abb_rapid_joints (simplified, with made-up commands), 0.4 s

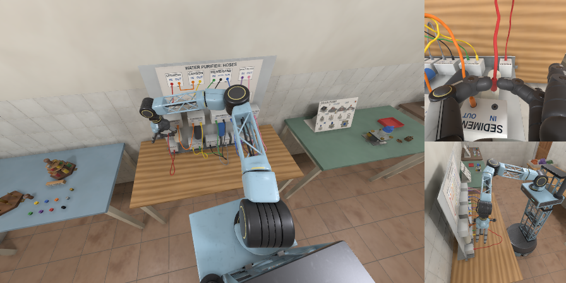R joints 16 76 80 92 -86 86 -4, 742 295 1158, 13 -15 -98, 20 97 -12, 7, tips 0 -18 158, 30 108 170, 0 13 160, -30 94 176. Torso joints 746. Base. Head -16 50. Camera 14 182 1893, 62 -18 -77, -28 -96 0
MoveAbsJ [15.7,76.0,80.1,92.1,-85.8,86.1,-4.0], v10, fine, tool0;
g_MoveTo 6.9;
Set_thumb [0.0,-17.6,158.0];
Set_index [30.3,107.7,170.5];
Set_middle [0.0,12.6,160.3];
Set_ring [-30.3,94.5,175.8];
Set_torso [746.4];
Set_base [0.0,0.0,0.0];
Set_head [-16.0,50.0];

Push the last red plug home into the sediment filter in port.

MoveAbsJ [15.6,76.8,80.1,87.1,-86.9,85.3,-15.5], v150, fine, tool0;
g_MoveTo 0.0;
Set_thumb [0.0,-0.5,146.7];
Set_index [30.3,108.0,170.7];
Set_middle [0.0,-14.9,140.8];
Set_ring [-30.3,94.5,175.7];
Set_torso [747.5];
